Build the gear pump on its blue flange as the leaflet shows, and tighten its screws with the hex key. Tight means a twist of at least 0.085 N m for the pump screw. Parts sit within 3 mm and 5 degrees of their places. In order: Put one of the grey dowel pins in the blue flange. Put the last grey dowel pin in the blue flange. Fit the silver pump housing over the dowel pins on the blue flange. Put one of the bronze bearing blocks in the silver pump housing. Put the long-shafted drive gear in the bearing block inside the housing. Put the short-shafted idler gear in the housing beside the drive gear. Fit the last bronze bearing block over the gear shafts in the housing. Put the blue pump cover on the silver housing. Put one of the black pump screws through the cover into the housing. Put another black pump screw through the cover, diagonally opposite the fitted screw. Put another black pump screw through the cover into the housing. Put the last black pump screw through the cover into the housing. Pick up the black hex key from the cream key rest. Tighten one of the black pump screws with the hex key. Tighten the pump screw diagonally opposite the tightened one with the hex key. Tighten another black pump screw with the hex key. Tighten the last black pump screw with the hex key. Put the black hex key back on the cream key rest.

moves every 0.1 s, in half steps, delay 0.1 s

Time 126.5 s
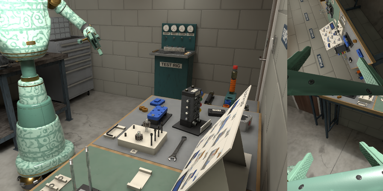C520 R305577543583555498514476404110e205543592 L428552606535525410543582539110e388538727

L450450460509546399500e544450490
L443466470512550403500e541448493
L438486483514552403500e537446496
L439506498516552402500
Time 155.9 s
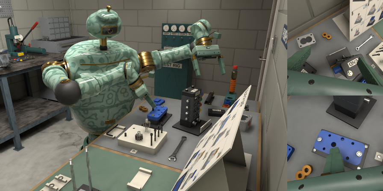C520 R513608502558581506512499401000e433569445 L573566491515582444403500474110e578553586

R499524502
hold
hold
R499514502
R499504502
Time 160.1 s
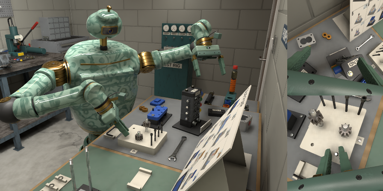C520 R484615453556583506511500401007e383582438 L573567491515582444403500474110e578553586

hold
hold
hold
R499486502
R501472503
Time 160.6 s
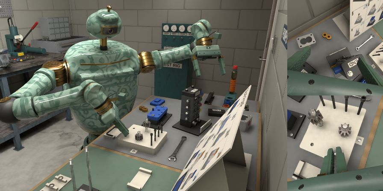C520 R484615453556583507511500401007e383582438 L573567491515582444403500474110e578553586

R509452511
R521440526
R541438552
R561446576
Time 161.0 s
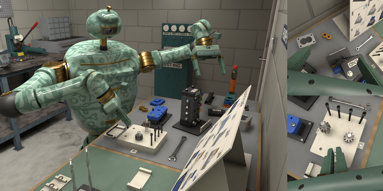C520 R489602458556583506511500401007e390574436 L573567491515582444403500474110e578553586

R570460592
R573476595
R575490595
R575502595
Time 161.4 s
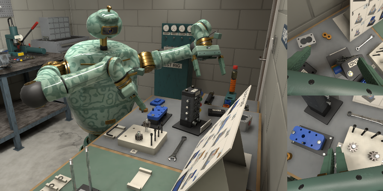C520 R503597476555583506511500401007e408567436 L573567491515582444403500474110e578553586

R572514592
R565526583
R545534560
R524534534
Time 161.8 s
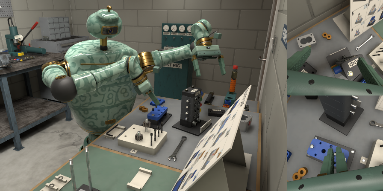C520 R518601494555583506511500401007e431565444 L574567491515582444403500474110e578553586

R508522513
R501508503
hold
hold
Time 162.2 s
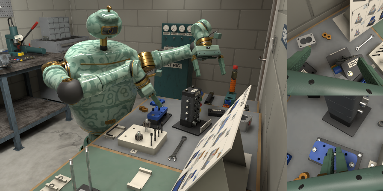C520 R520605497556583506511500401007e435568446 L573567491515582444403500474110e578553586

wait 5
R506502500
R512506502
R514508503
R512508502
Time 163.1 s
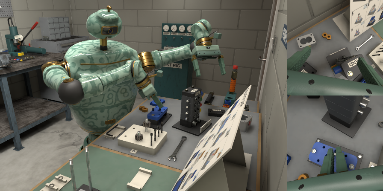C520 R521606497556583506511500401007e436568447 L573567491515582444403500474110e578553586

R506510502
R501512503
R499514502
R498516499
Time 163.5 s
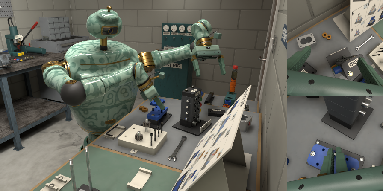C520 R523608497556583506511500401007e437571447 L573567491515582444403500474110e578553586

R498520499
R498520499
hold
hold
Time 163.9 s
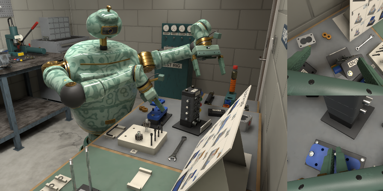C520 R523610497557582506511500401007e437572447 L573566491515582444403500474110e578553586

hold
R498506499
R498502499499500504510
R498500499499500502508
hold
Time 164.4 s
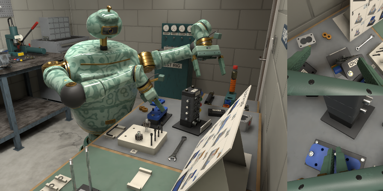C520 R523610497556582506512500401011e437572447 L573567491515582444403500474110e578553586

R499498502
hold
hold
R498496499
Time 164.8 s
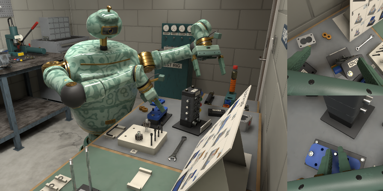C520 R523610497556582506511500401015e437572447 L573567491515582444403500474110e578553586

R498484499
R499474502
R501476503
R504486501500500500485
